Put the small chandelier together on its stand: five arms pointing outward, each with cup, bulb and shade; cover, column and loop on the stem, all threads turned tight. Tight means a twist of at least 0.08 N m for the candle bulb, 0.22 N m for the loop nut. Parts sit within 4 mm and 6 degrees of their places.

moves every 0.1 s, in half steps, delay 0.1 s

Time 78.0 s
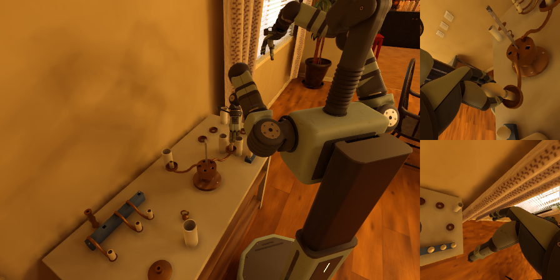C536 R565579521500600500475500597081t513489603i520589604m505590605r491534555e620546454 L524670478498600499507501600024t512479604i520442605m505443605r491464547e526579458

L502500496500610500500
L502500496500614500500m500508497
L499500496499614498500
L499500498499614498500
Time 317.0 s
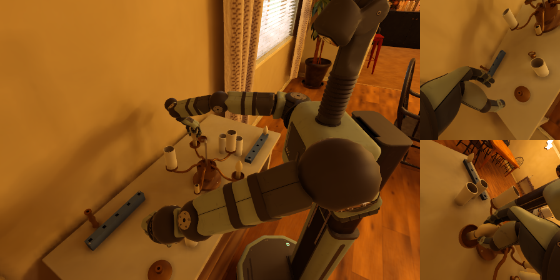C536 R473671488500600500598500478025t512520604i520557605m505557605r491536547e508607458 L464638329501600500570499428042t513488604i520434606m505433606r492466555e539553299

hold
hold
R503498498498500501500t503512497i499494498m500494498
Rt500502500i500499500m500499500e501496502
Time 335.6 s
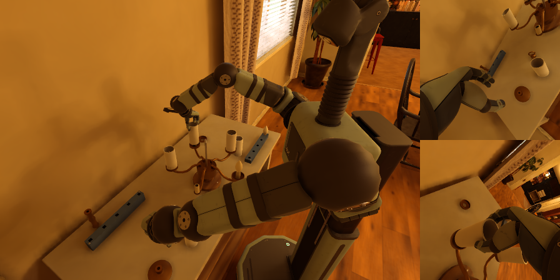C536 R472658489503600498552500586046t512510605i520568605m505569605r492536547e513575447 L464639329501600500569499428042t513488604i520434606m505433606r492466555e539553299

hold
R503498500
hold
hold
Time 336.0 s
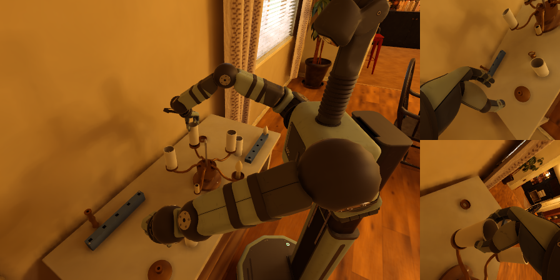C536 R472658489503600498552500586046t512510605i520568605m505569605r492536547e513575448 L464639329501600500569499428042t513488604i520434606m505433606r492466555e539553299

hold
hold
R504500499
R506504498
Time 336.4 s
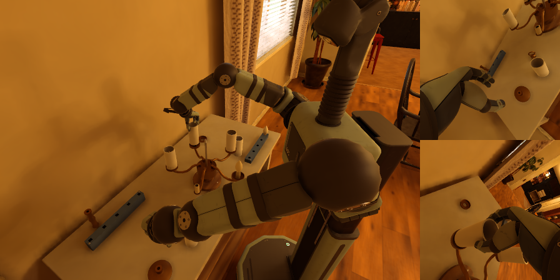C536 R472658489503600498552500586046t512510605i520568605m505569605r492536547e513575448 L464639329501600500569499428042t513488604i520434606m505433606r492466555e539553299

R508508497
R506508498
R504508499
R504510499
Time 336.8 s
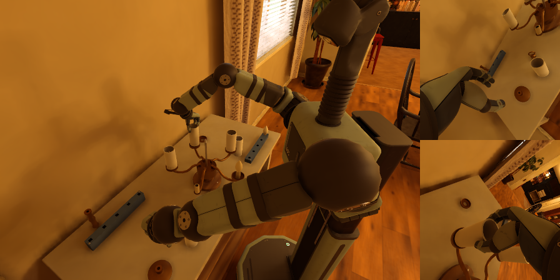C536 R473660489503600498551500586046t512510605i520568605m505569605r492536547e513575448 L464639329501600500569499428042t513488604i520434606m505433606r492466555e539553299

R504510499
R504510499
R505510496
R505510496
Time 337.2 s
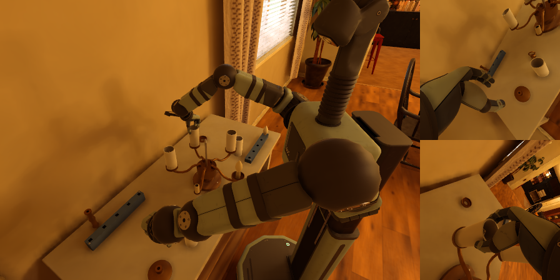C536 R473663488503600498552500586046t512510605i520568605m505569605r492536547e512577448 L464639329501600500569499428042t513488604i520434606m505433606r492466555e539553299

R504508499
R503498500
hold
hold
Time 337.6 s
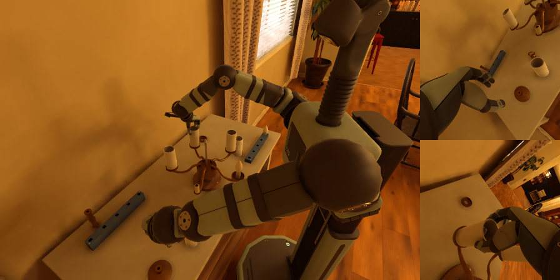C536 R473663488503600498552500586046t512510605i520568605m505569605r492536547e512577448 L465639329501600500569499428042t513488604i520434606m505433606r492466555e539553299

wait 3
Rt501514498
Rt500507500i500497500m500496500
R503498500t499500500i500501500m500500501
R504496499t500499500m500501500
R504494499i500501500
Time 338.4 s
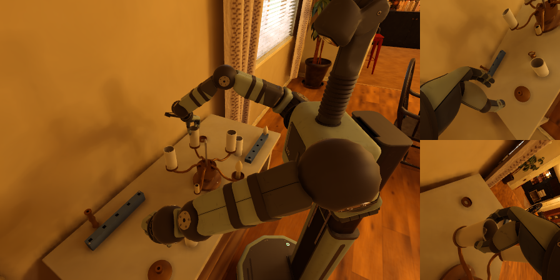C536 R473663488503600498552500586048t512509605i520569605m505570606r492536547e512577448 L464639329501600500569499428042t513488604i520434606m505433606r492466555e539553299

R503488500t500499500i500501500m500501499
R504478502500498500500t500499500i500502500m500502500
R505462506500494500500t500495500i500505500m500505500r500500501
R505448514500492500500t500492500i500508500m500508500r500499504
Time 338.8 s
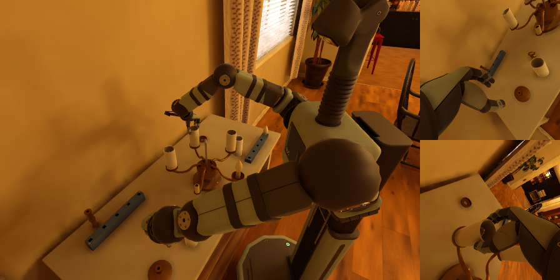C536 R473661488503600498551500586051t512508605i520571605m505571605r492536547e513575448 L464639329501600500569499428042t513488604i520434606m505433606r492466555e539553299

R508444531500486500500t500491500i500509500m500508500r500499504
R513448555500480500500r500499505
R517464582500474503500r500499504
R519484603500470503500r500499503
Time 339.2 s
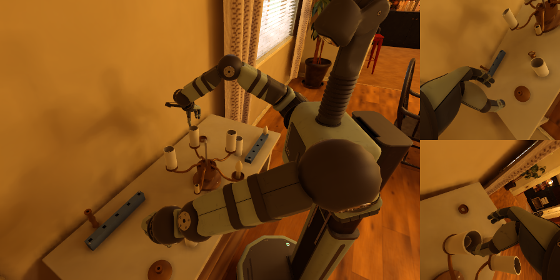C536 R474650495504600498542500591069t512499605i520580605m505580606r492535552e517567450 L464639329501600500569499428042t513488604i520434606m505433606r492466555e539553299

R521510609501470502500r500499502
R519534603501470502500
R516562585501470502500r500500501
R513584568501470502500
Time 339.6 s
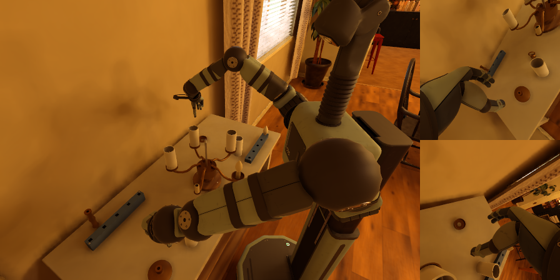C536 R478651517503600499521500598071t512498605i520581605m505581606r492533555e522565463 L465638329501600500569499428042t513488604i520434606m505433606r492466555e539553299

R511604552501470502500
R511616544500470503500
R510622540500470503500
R509620538500470503500
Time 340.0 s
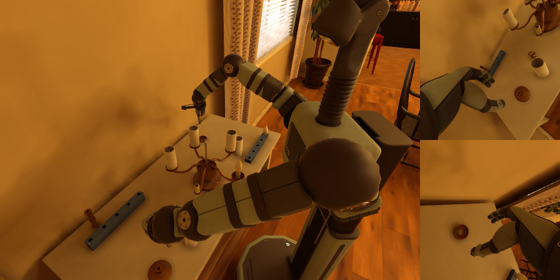C536 R480672529502600500499501600071t512498605i520581605m505581606r492534555e521576474 L464639329501600500570499428042t513488604i520434606m505433606r492466555e539553299

R510604533500474503500
R508584527501478504500
R506556518502486503500
R504534509501492502500
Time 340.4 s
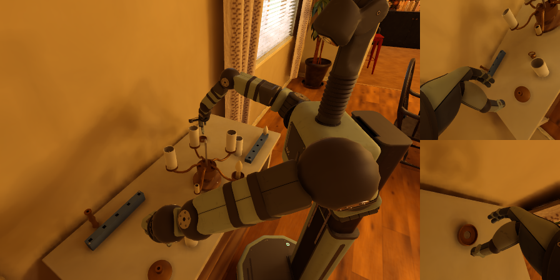C536 R481695537501600500479501598071t512498605i520581605m505581606r492534555e520593481 L464638329501600500569499428042t513488604i520434606m505433606r492466555e539553299

R502514503500494500500
R503506500
R503502500
hold
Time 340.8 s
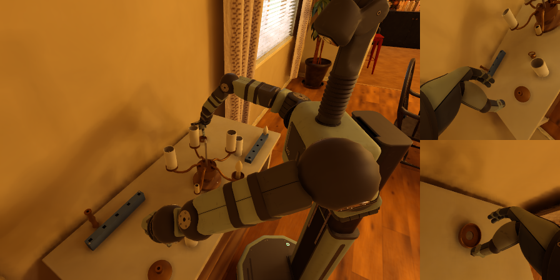C536 R481700538501600500475500597071t512498605i520581605m505581606r492534555e520598482 L464638329501600500569499428042t513488604i520434606m505433606r492466555e539553299

hold
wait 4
R499496496
hold
hold
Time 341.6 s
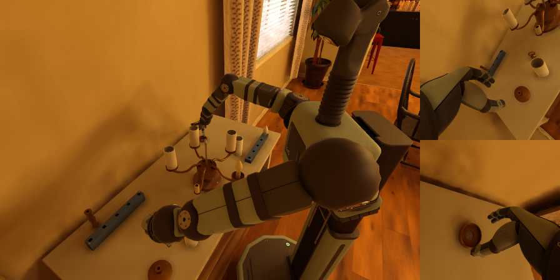C536 R481701538501600500475500597071t512498605i520581605m505581606r492534555e520598482 L464638329501600500569499428042t513488604i520434606m505433606r492466555e539553299

hold
R502510499
R500524497
R499544496
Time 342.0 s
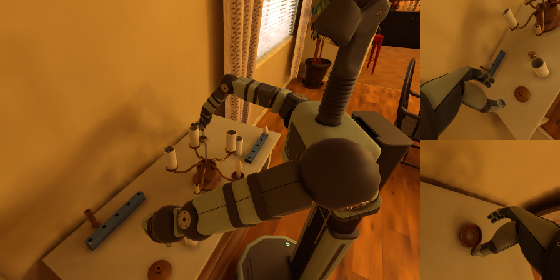C536 R481701538501600500475500597071t512498605i520581605m505581606r492534555e520599482 L464638329501600500569499428042t513488604i520434606m505433606r492466555e539553299

R499554496
R502546499501500502500
R502530499
R502512499
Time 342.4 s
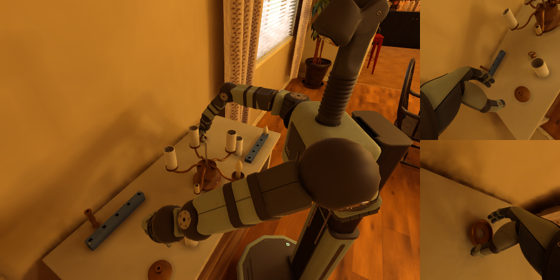C536 R480711537501600500475500597071t512498605i520581605m505581606r492534555e519608481 L464639329501600500570499428042t513488604i520434606m505433606r492466555e539553299

R503502498
hold
hold
hold
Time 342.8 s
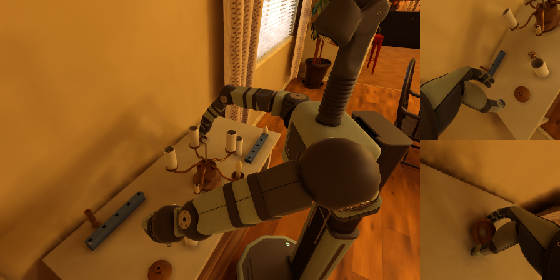C536 R480713537500600500475500597071t512498605i520581605m505581606r492534555e519610481 L464638329501600500570499428042t513488604i520434606m505433606r492466555e539553299

Rt500503500i500496500m500497500
Rt500506500i500493500m500493500
Rt500509500i500490500m500491500
Rt500510500i500495500m500490500
Rt500504500i500495500m500495500
Rt500504500i499497500m500499499
Rt501514500i499493500m500494499r500500498
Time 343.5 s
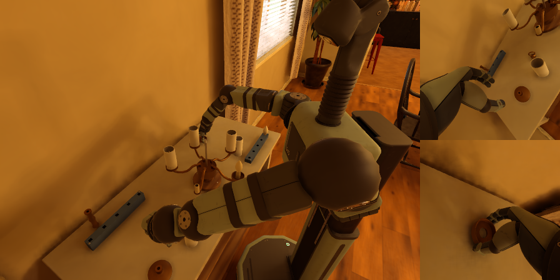C536 R480713537500600500475500597056t512504605i520572605m505572606r492534555e519610481 L464638329501600500569499428042t513488604i520434606m505433606r492466555e539553299

Rt501524498i499489500m500490498
R502492499500498500500t502525497i499488499m500489498r500500497
R502480499500494500500t502525497i499487499m500488498
R502460499500486500500r500500498
R502438499498474501500r500500498
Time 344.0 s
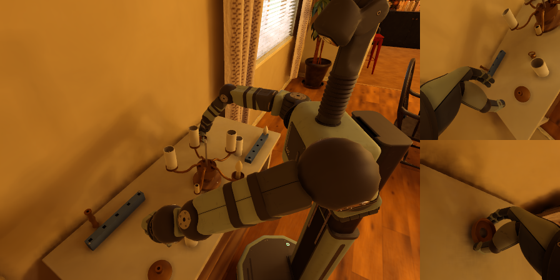C536 R480712537500600500473500596053t512506605i520572605m505572605r492534553e519609482 L464639329501600500569499428042t513488604i520434606m505433606r492466555e539553299

R503412498498458501500m500488498r500500498
R503388498500444500500
R502374496500434500500r500500498
R502368499500430500500
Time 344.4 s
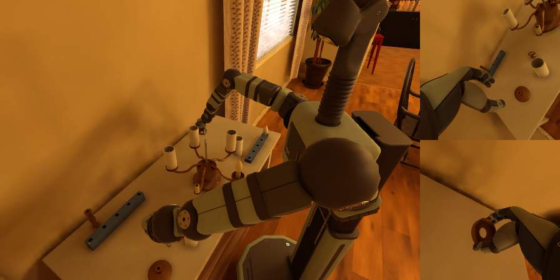C536 R480694537500600500447500585053t513506605i520572605m505572605r492534550e523590485 L464638329501600500569499428042t513488604i520434606m505433606r492466555e539553299

R502368499500428500500
R500366497497426500500r500501498
R498376487497426500500
R494394472500426500500
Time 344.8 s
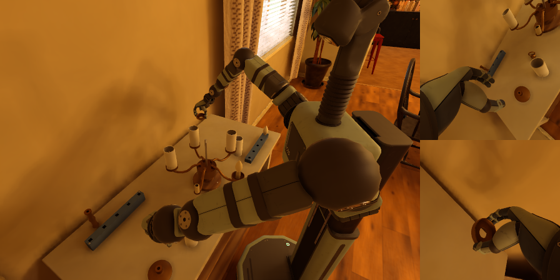C536 R480666537500600500412500547053t513506605i520572605m505572605r492534548e536571488 L465638329501600500569499428042t513488604i520434606m505433606r492466555e539553299

R486416448500424500500
R480442423500426500500t501525497r500501500
R474466402500428500500
R470484383500426500500
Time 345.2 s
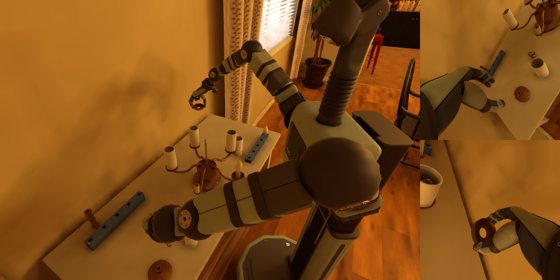C536 R478648527500600500400500494053t513506605i520572605m505572605r492535547e541565488 L465638329501600500569499428042t513488604i520434606m505433606r492466555e539553299

R467494372498426501500
R468498370498428501500
R469498371500428500500
R469498371500428500500
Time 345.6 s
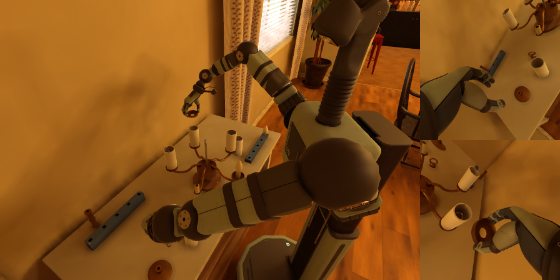C536 R471647501500600500418500443053t512506605i520572605m505572605r492536547e535566483 L464639329501600500569499428042t513488604i520434606m505433606r492466555e539553300

R473498370498428501500
R479498368498428501500
R490502370500428500500
R502508372500428500500
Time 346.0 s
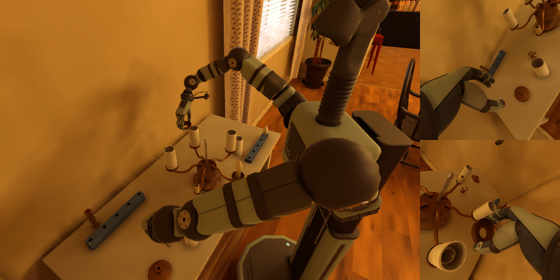C536 R465647474500600500459500409053t512506605i520572605m505572605r492536547e526570475 L464639329501600500569499428042t513488604i520434606m505433606r492466555e539553299

R515520376500428500500
R526532381500428500500e462528449
R535544384499428498500e465530444
R541552387497428500500e464536435
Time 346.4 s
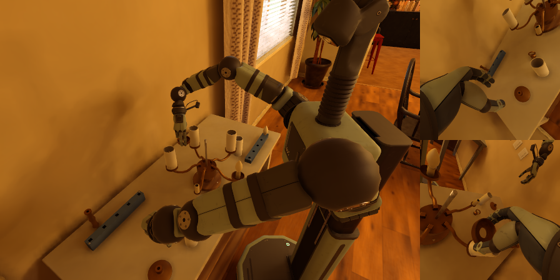C536 R466651447500600501512501401053t512506605i520572605m505572605r492536547e517575464 L464639329501600500570499428042t513488604i520434606m505433606r492466555e539553299

R543560391498426501500e467538425
R543562393500428500500e473542418
R540556400500434500500
R535546414500444500500
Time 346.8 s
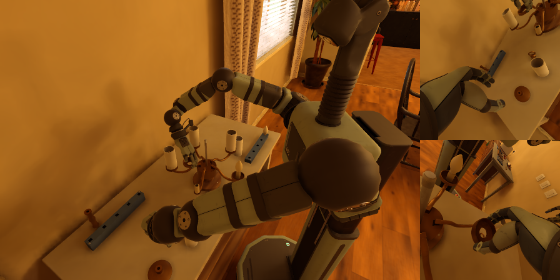C536 R475664424500600500562500421053t512506605i520572605m505572605r492536547e510582448 L464639329501600500569499428042t513488604i520434606m505433606r492466555e539553299

R528536437500456500500
R518522461498472501500
R513512480498486501500
R508506491500494500500
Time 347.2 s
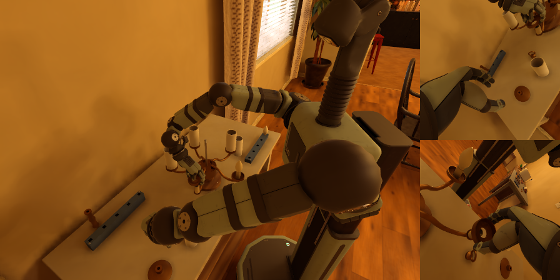C536 R480672409500600500584500446053t512506605i520572605m505572605r492536547e508589435 L464639328501600500570499428042t513488604i520434606m505433606r492466555e539553299

R506502498500496500500
hold
hold
hold
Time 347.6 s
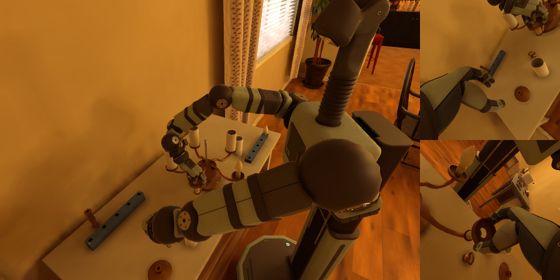C536 R481673407500600500586500449053t512506605i520572605m505572605r492536547e508590433 L464639329501600500569499428042t513488604i520434606m505433606r492466555e539553299

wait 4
R505500504
hold
R505500504
hold
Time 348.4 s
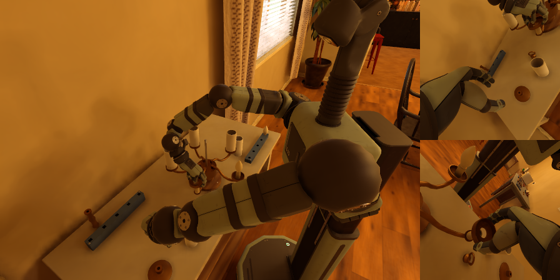C536 R481673408500600500586500449053t512506605i520572605m505572605r492536547e508590433 L464639329501600500570499428042t513488604i520434606m505433606r492466555e539553299

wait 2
R504502502503500500500
R506504501
R506508501503500500500
R506510501503500500500
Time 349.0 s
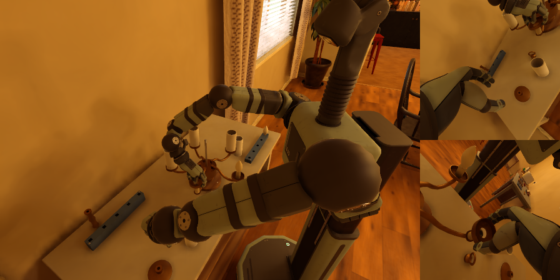C536 R481674408500600501586501449053t512506605i520572605m505572605r492536547e508590433 L464639329501600500569499428042t513488604i520434606m505433606r492466555e539553299

R506510501
R506510501
R504512502
R504510502
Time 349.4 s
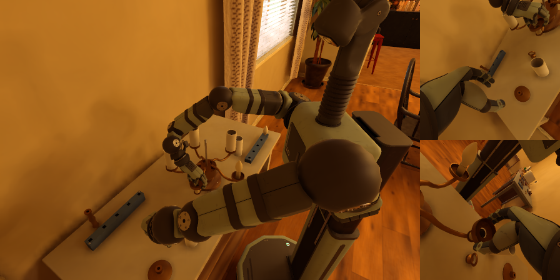C536 R481676408500600503586501449053t512506605i520572605m505572605r492536547e508591431 L464639329501600500569499428042t513488604i520434606m505433606r492466555e539553299

R504510502
R504510502
R504512502
R504510502
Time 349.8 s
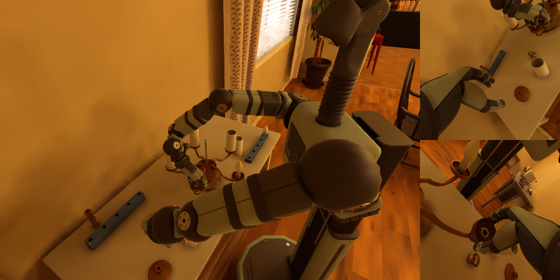C536 R481679408500600503586501449053t512506605i520572605m505572605r492536547e508593431 L464639329501600500569499428042t513488604i520434606m505433606r492466555e539553299

R504510502
R504510502
R504510502
R503510500
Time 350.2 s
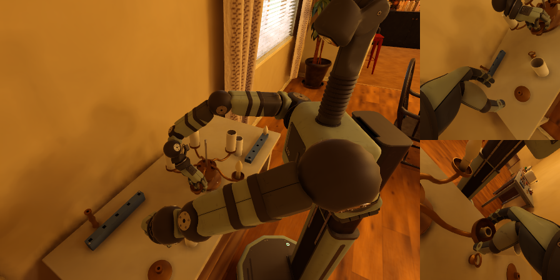C536 R482681408500600503586501449053t512506605i520572605m505572605r492536547e507595431 L464639329501600500569499428042t513488604i520434606m505433606r492466555e539553299

R503510500
R504510502
R504512502
R504512502
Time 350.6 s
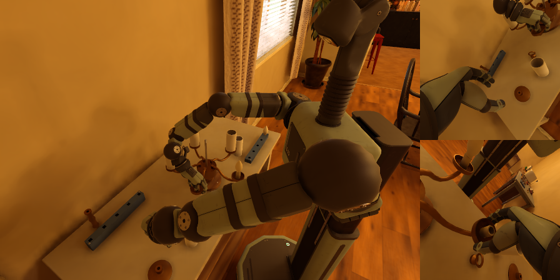C536 R481684408500600503586501449053t512506605i520572605m505572605r492536547e507597431 L464639329501600500569499428042t513488604i520434606m505433606r492466555e539553299

R504510502
R502508503
R502510503
R504508502
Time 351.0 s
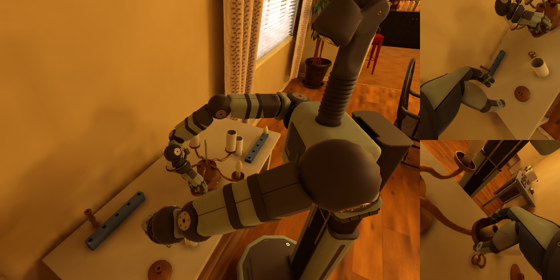C536 R481686408500600503586501449053t512506605i520572605m505572605r492536547e507599431 L464639329501600500569499428042t513488604i520434606m505433606r492466555e539553299

R504498502
hold
hold
hold
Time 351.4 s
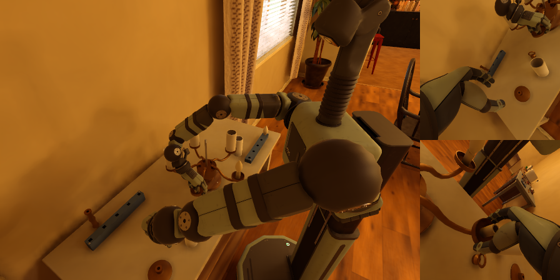C536 R481686408500600503586501449053t512506605i520571605m505572605r492536547e507599431 L464639329501600500570499428042t513488604i520434606m505433606r492466555e539553299

hold
hold
R506498501t502519498i499490499m500491499
R504496502t500506500i500497500m500497500
R504496502t500499500i500501500m500501500
